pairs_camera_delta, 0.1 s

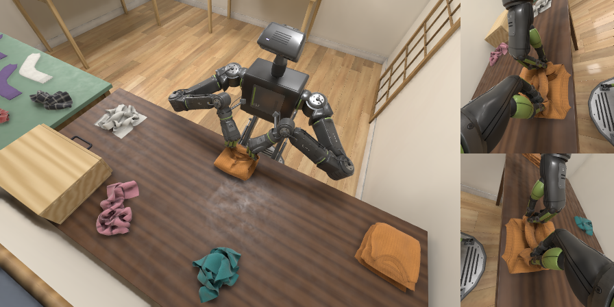R 12 -53 1017, -7 52 85, 48 76 -43, 0, tips 14 41 126, 23 53 126, 2 53 127, -13 47 122, -28 49 109. L 118 -2 989, 0 56 83, 100 -4 3, 0, tips 16 -41 125, 22 -56 125, 7 -53 126, -12 -47 121, -28 -49 109. Base. Camera 886, 5 -56 -83

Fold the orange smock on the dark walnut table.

R: position x=+4 y=+0 z=+14 rotation rx=+0.1 ry=+0.0 rz=+0.0 grip=+1 thumb thumb_x=+7 thumb_y=+48 thumb_z=-28 index index_x=-5 index_y=-27 index_z=-14 middle middle_x=+3 middle_y=-16 middle_z=-8 ring ring_x=+0 ring_y=+0 ring_z=+0 little little_x=+0 little_y=+0 little_z=+0 | L: position x=+4 y=+1 z=+13 rotation rx=+0.1 ry=+0.1 rz=+0.0 thumb thumb_x=+5 thumb_y=-43 thumb_z=-27 index index_x=-3 index_y=+22 index_z=-11 middle middle_x=-2 middle_y=+15 middle_z=-8 ring ring_x=+0 ring_y=+0 ring_z=+0 little little_x=+0 little_y=+0 little_z=+0 | base forward=+0 left=+0 turn_left=+0.0
